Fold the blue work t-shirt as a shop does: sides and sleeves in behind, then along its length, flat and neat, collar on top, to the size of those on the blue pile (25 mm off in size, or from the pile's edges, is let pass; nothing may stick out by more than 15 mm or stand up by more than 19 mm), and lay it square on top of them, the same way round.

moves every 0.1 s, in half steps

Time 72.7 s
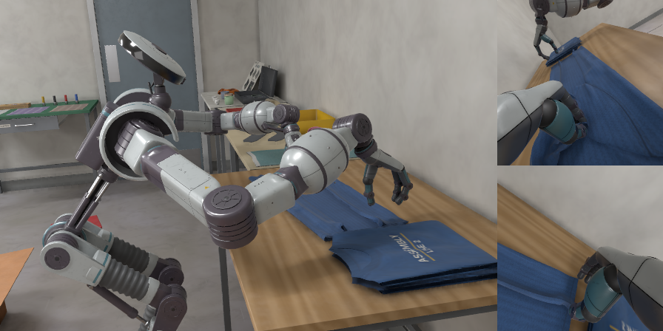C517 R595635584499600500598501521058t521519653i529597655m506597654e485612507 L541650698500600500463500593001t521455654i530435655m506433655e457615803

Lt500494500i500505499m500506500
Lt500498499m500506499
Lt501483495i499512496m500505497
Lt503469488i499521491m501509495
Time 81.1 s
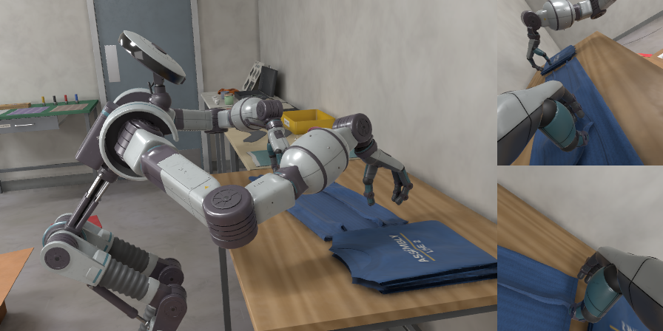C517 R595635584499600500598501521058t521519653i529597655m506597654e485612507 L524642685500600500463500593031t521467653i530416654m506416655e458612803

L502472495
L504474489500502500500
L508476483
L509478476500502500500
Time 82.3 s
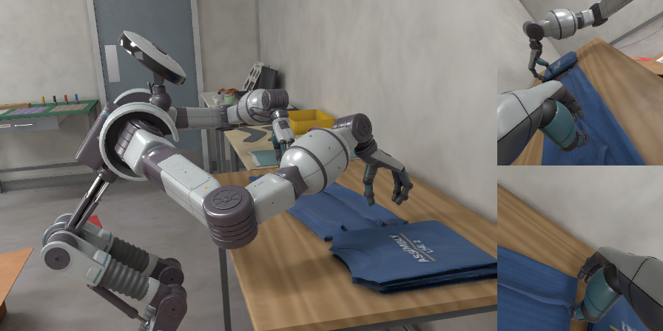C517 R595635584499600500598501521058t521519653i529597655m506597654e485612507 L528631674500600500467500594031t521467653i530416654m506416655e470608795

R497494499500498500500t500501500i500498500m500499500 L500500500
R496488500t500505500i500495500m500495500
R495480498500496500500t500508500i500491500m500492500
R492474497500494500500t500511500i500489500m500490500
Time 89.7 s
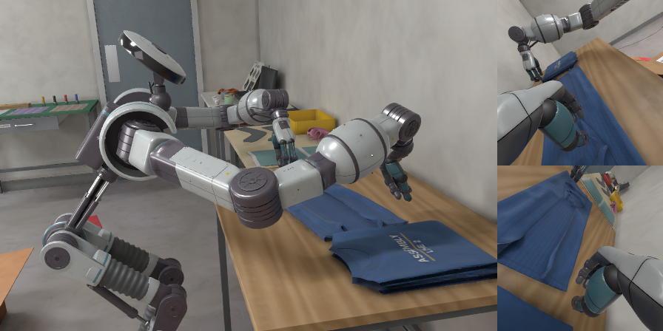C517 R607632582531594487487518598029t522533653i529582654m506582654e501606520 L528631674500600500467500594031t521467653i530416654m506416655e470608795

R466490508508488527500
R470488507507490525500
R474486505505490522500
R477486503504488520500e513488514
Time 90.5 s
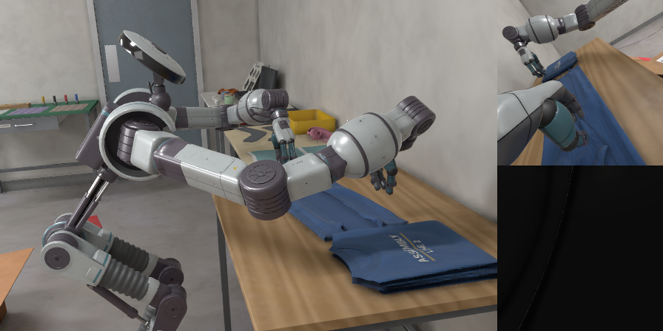C517 R595626585504600499468503595029t522533653i529582654m506582654e507603526 L528631674500600500467500594031t521467653i530416654m506416655e470608795

R492494501503496507500
R495496498
R497498499501498502500
hold
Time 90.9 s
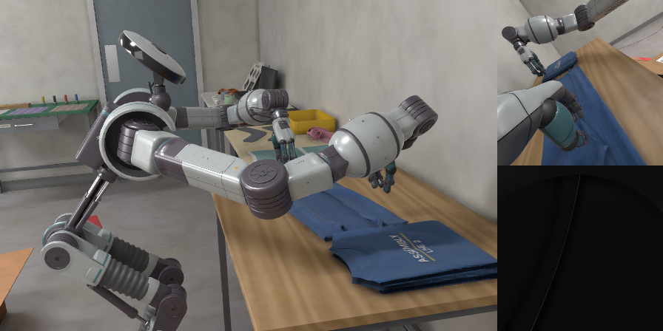C517 R593625585500600500466500594029t522533653i529582654m506582654e508603527 L528631674500600500467500594031t521467653i530416654m506416655e470608795

hold
R500500500
Re496480491
Re494464485
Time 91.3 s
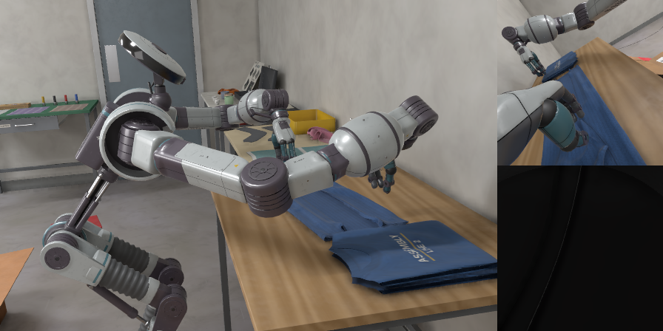C517 R593625585500600500466500594029t522533653i529582654m506582654e507602526 L528631674500600500466500594031t521467653i530416654m506416655e470608795

Re493456484
Re494458487
Re492454486
Re493456490
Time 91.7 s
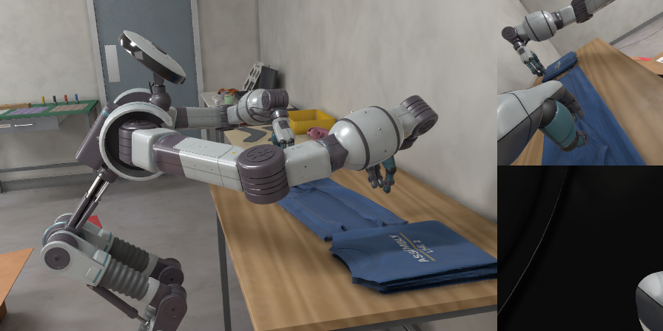C517 R593625585500600500466500594029t522533653i529582654m506582654e506592523 L528631674500600500467500594031t521467653i530416654m506416655e470608795

Re494458492
Re495456493
Re496456495
R500500500e497458497
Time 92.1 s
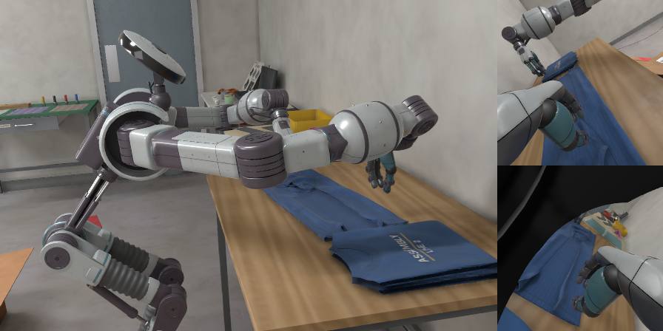C517 R593625585500600500466500594029t522533653i529582654m506582654e505583522 L528631674500600500467500594031t521467653i530416654m506416655e470608795

Re497458499
Re498458501
Re496456502 Le500500500
Re497458503 Le500502500
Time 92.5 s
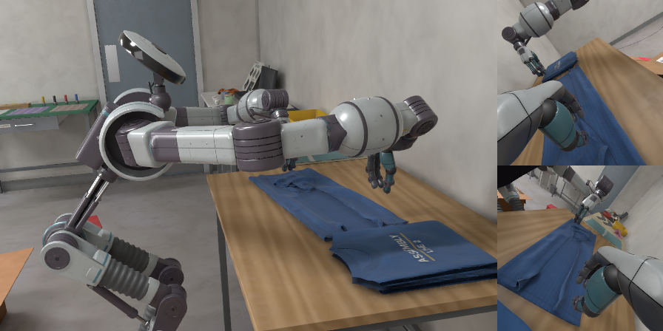C517 R593625585500600500466500594029t522533653i529582654m506582654e504574522 L528631674500600500467500594031t521467653i530416654m506416655e470608795

Re499456507
Re497456508 Le499492503
Re497458508
R500498500500500500500e499456512
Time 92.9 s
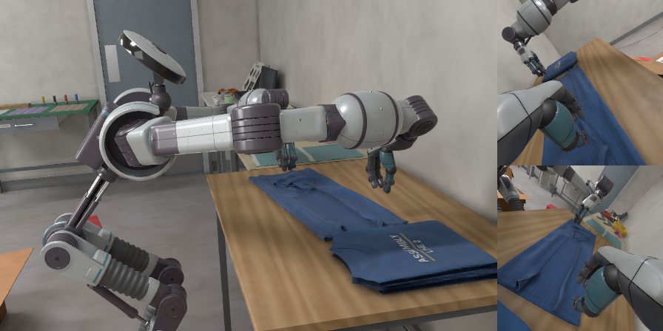C517 R593624585500600500466500594029t522533653i529582654m506582654e503564523 L528631674500600500467500594031t521467653i530416654m506416655e470607795

Re500454515
Re498454516
Re499454518
Re500456520
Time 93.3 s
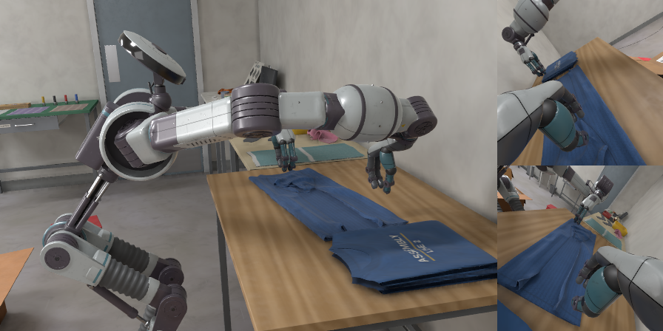C517 R593625585500600500466500594029t522533653i529582654m506582654e503555527 L528631674500600500466500594031t521467653i530416654m506416655e470607795

Re502454523
Re501454526
Re503458527
hold
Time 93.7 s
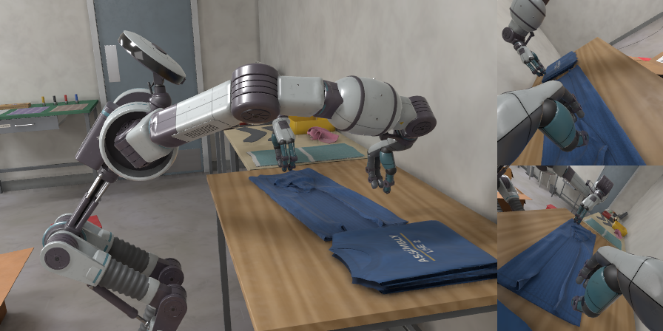C517 R593625585500600500466500594029t522533653i529582654m506582654e503545532 L528631674500600500466500594031t521467653i530416654m506416655e470607795

R500500500
hold
hold
hold
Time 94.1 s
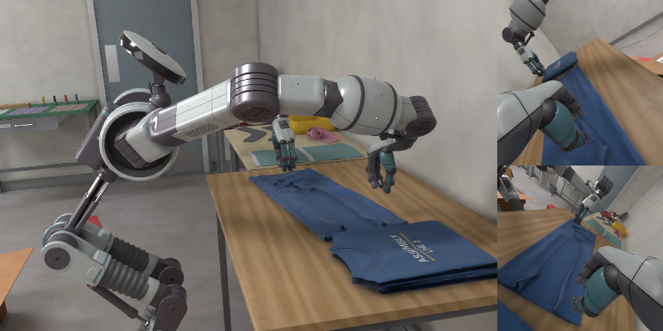C517 R593625585500600500466500594029t522533653i529582654m506582654e503545532 L528631674500600500467500594031t521467653i530416654m506416655e470607795

R501502502 L503500488t500499500i500501500m500501500
R503504501 L508500473t500498500
R504508500e503512497 L511500456t501494499i500503499m500502499
R505510498e503520492 L515500445t500499500i500501500m500501500
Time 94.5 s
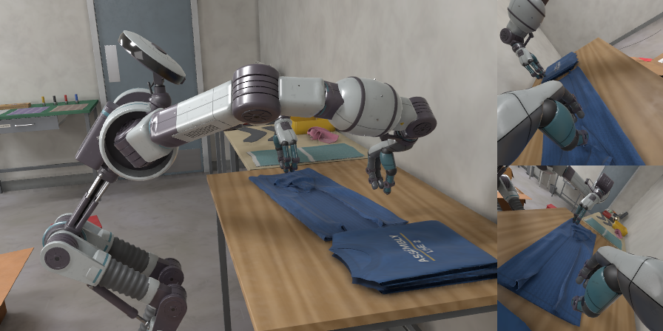C517 R594626586500600500466500594029t522533653i529582654m506582654e504546532 L530631667500600500466500594026t522464653i530418654m506418654e474607791

R506512499e504520494 L515500434t500501500
R505512502e505520496 L517500429
R505510502e505516498 L519500428
R507512501e505518498 L519500428
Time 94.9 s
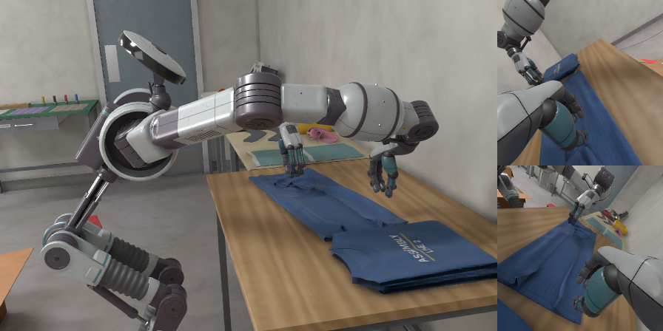C517 R595628586500600500466500594029t522533653i529582654m506582654e505550531 L534631652500600500467500594028t521466653i530418654m506418655e485607780

R507512501e507522497 L517498429
R506514499e505522496 L517502429
R506512499e505518498 L517500429
R505510502e504514498 L518500431
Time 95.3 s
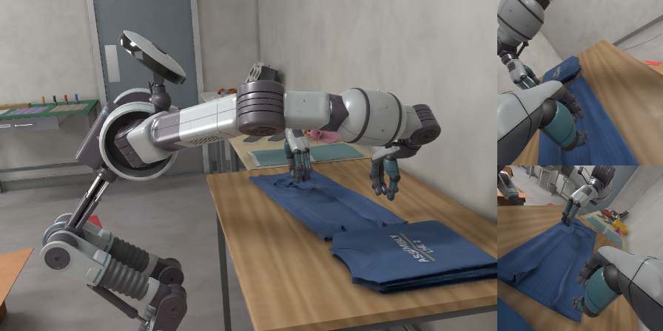C517 R596631586500600500466500594029t522533653i529582654m506582654e506554531 L537631637500600500467500594028t521466653i530418654m506418655e494606767

R505512502e505520498 L516500432
R507512501e504518498 L517500434
R507512501e507516501 L518500433
R505512502e506518499 L518500433
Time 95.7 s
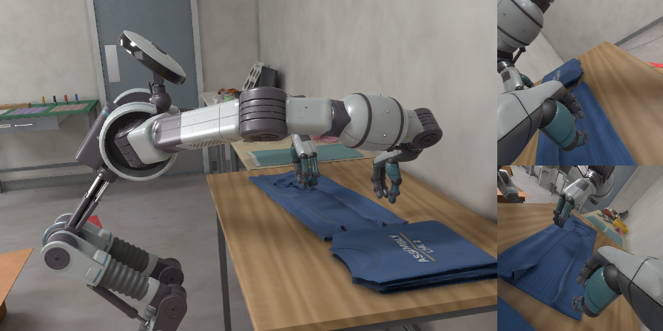C517 R598633586500600500466500594029t522533653i529582654m506582654e507558531 L541631622499600500467500594028t521466653i530418654m506418655e502605754

R505512502e505522498 L517500434
R506514499e504520498 L515500434
R507512501e502516499 L517500435
R505512502e504516500 L517500435
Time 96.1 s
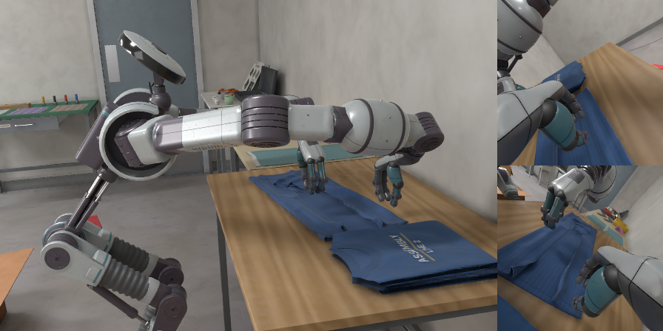C517 R599636586500600500466500594029t522533653i529582654m506582654e508562531 L545631608500600500467500594028t521466653i530418654m506418655e507604741

R505510502e504516500 L517500435
R505512502e504518500 L515500436
R507512501e504520500 L515498436
R507512501e507522501 L515502436
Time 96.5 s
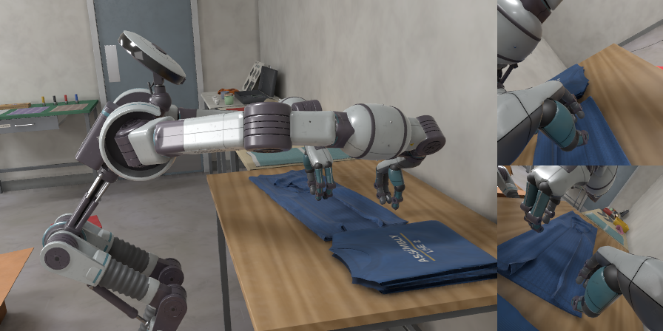C517 R600639587500600500466500594029t522533653i529582654m506582654e510566531 L549631594499600500467500594028t521466653i530418654m506418655e510603727

R507512501e505516502 L518508437
R507510501e505514502 L517514440e509482446
R504514500e504518500 L515530441e508462455
R505512502e504518500 L516534443e507448457
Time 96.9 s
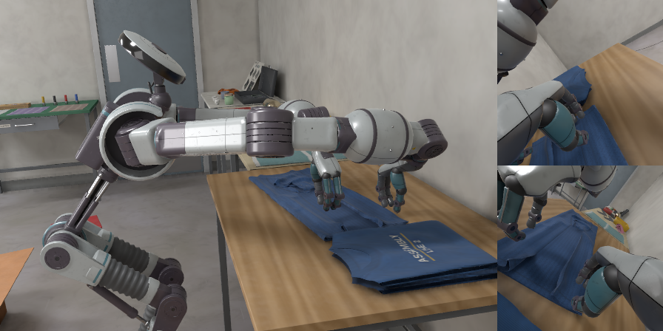C517 R602641587500600500466500594029t522533653i529582654m506582654e511570531 L553636581500600500467499594028t521466653i530418654m506418655e513598715

R505512502e505518502 L514540448e506450458
R504510500e503516501 L513538455e504470459
R504506500e503516501 L511530467e501494469
R503504501e502514499 L508522474
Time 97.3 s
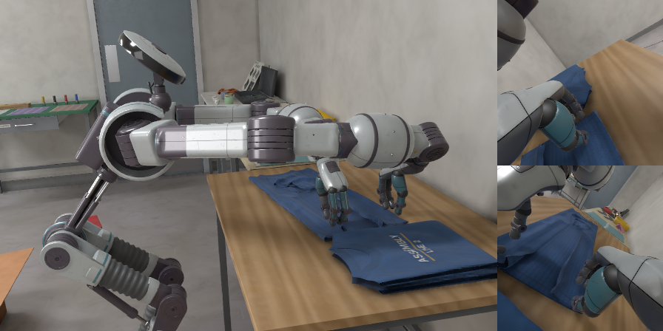C517 R603643587500600500466500594029t522533653i529582654m506582654e511573532 L555643572500600500467499594028t521466653i530418654m506418655e513591706

Re502508499 L505512487
hold
R500500500498502501500
hold
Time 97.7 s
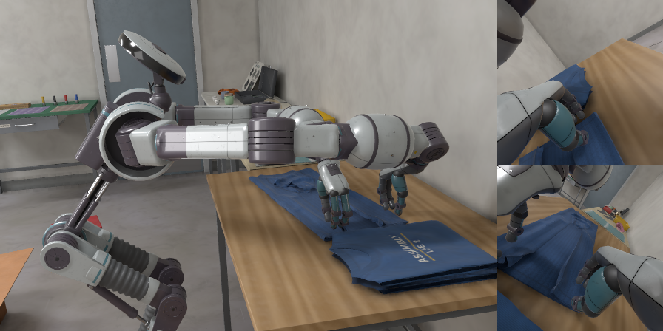C517 R603643587500600500467500594029t522533653i529582654m506582654e512574532 L556644571500600500467500594028t521466653i530418654m506418655e513592704

R500502500500500500500
R500502500
hold
R500502500 L500502500
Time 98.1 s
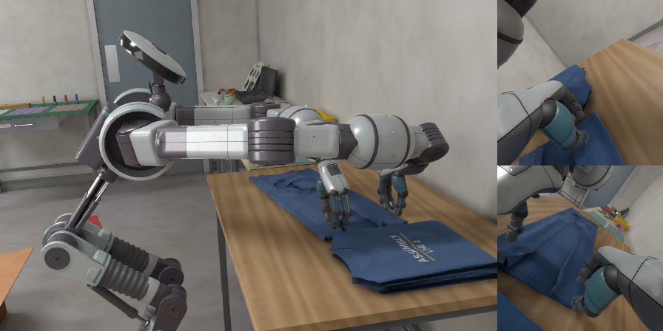C517 R603644587500600500466500594029t522533653i529582654m506582654e512574532 L556644571500600500467500594028t521466653i530418654m506418655e513592704

R500506500 L500506500
R502510499 L500512500
R502514499 L500514500
R502516499 L499516498
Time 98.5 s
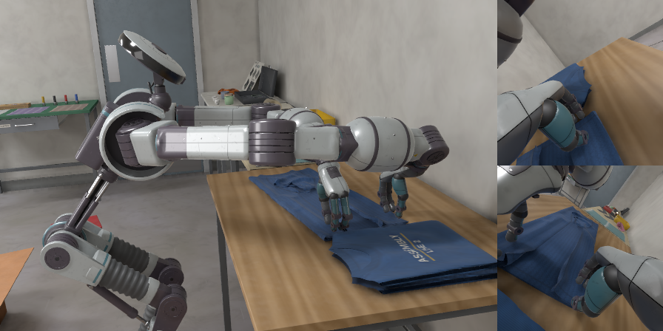C517 R603646587500600500466500594029t522533653i529582654m506582654e512575532 L556646571500600500467500594028t521466653i530418654m506418655e513594704

R502518499 L499518498
R502518499 L499518498
R501516497 L500516500
R502510499 L500512500
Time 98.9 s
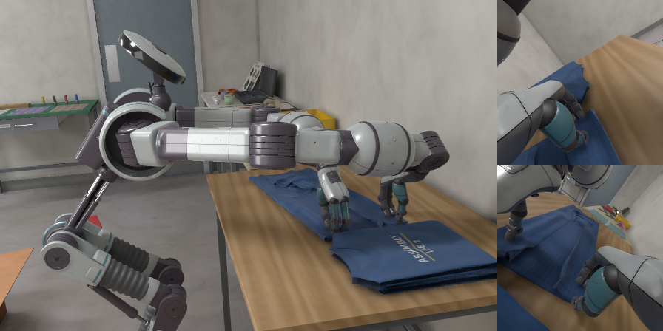C517 R603649587500600500467500594029t522533653i529582654m506582654e512577532 L556650571500600500467500594028t521466653i530418654m506418655e513596704

R502508499 L500508500
R500508500 L500508500
R500510500 L500508500
R500510500 L500510500
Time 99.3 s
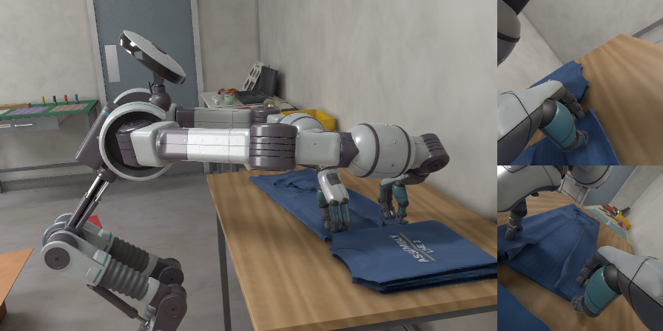C517 R603651587500600500466500594029t522533653i529582654m506582654e513578532 L556651571500600500467500594028t521466653i530418654m506418655e513597704

R500508500 L500512500
R500506500
Ri501500500 Lm499499500
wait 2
R502506499t500503500i500498500m500497500 Lt500497500i500502500m500503500
R500508500t500504500i500497500m500495500 L501508502t500495500i500504500m500504500
